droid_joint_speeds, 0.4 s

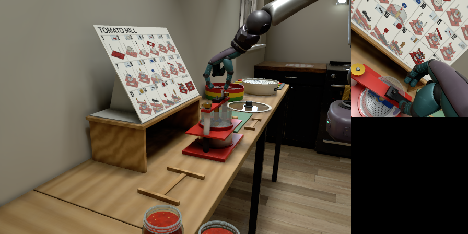R joints 8 13 37 110 -46 31 57, 509 176 220, 1 0 -100, 100 5 1, 36, tips 15 21 124, 24 72 126, 7 73 125, -10 41 65, -22 39 59. Torso joints 707. Base. Camera 195 1102 395, 44 -85 -29, -89 -46 0

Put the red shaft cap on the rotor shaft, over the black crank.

[1.28, 0.21, 0.85, 0.01, 0.94, -0.20, -1.95, 0.63, 0.000, 0.000, 0.000, 0.000, 0.000, 0.000, 0.000, 0.000, 0.000, 0.000, 0.000, 0.000, 0.000, 0.000, 0.000, 0.000, 0.000, 0.000, 0.000]
